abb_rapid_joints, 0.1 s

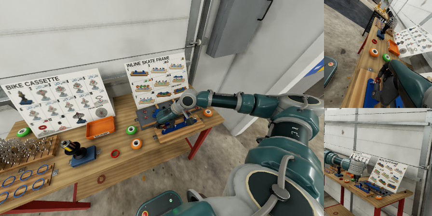R joints 71 74 -86 122 98 -48 -35, 406 -165 58, 0 0 -100, 29 96 0, 8, tips 18 30 106, 18 62 108, 6 45 65, -10 42 58, -22 41 52. Torso joints 696. Base. Head -23 48. Camera 125 -35 566, 62 -26 -74, -39 -92 0
MoveAbsJ [70.5,74.5,-85.6,121.6,98.3,-48.3,-34.6], vmax, fine, tool0;
g_MoveTo 8.3;
Set_thumb [17.5,30.2,106.4];
Set_index [18.1,62.3,107.6];
Set_middle [6.2,44.7,64.9];
Set_ring [-9.7,41.6,57.9];
Set_little [-21.7,41.3,52.0];
Set_torso [696.5];
Set_base [0.0,0.0,0.0];
Set_head [-22.7,47.8];

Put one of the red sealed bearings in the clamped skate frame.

MoveAbsJ [70.2,74.3,-85.8,121.3,98.1,-47.9,-34.8], vmax, fine, tool0;
g_MoveTo 4.3;
Set_thumb [17.1,32.0,105.4];
Set_index [18.8,58.5,105.9];
Set_middle [6.2,44.8,64.8];
Set_ring [-10.5,41.0,58.4];
Set_little [-21.3,40.9,52.5];
Set_base [0.0,0.1,0.0];
Set_head [-22.5,47.8];
